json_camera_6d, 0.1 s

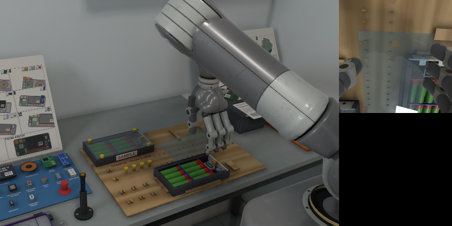R 108 73 1249, -2 88 47, 53 41 -74, 98, tips 0 -63 176, 30 58 178, 0 58 178, -30 58 178. Camera 720, 7 -88 -47
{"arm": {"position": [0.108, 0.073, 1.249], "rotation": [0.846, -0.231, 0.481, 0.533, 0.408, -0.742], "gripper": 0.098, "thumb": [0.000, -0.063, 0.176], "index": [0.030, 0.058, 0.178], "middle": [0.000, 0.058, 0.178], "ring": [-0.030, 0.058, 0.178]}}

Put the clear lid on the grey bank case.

{"arm": {"position": [0.108, 0.096, 1.207], "rotation": [0.850, -0.240, 0.470, 0.527, 0.394, -0.752], "gripper": 0.083, "thumb": [0.000, -0.047, 0.176], "index": [0.030, 0.049, 0.178], "middle": [0.000, 0.049, 0.178], "ring": [-0.030, 0.049, 0.178]}}
